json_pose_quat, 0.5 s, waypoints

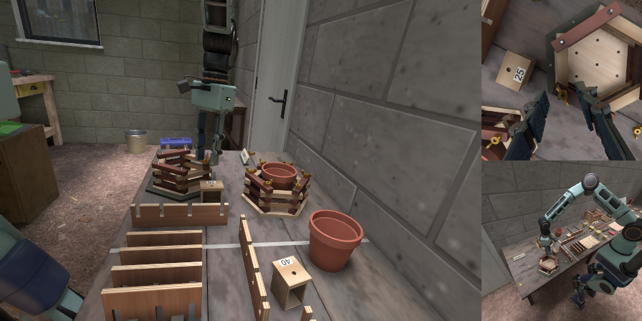R 393 338 101, -7 -8 -99, -70 72 -1, 41. Base. Camera 379 -252 334, 16 91 -38, 99 -14 8
{"arm": {"position": [0.393, 0.338, 0.101], "rotation": [0.049, 0.375, -0.925, 0.026], "gripper": 0.041}, "base": [0.000, 0.000, 0.000]}

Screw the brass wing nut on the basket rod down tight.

{"arm": {"position": [0.391, 0.338, 0.100], "rotation": [-0.001, 0.375, -0.927, 0.000], "gripper": 0.007}}
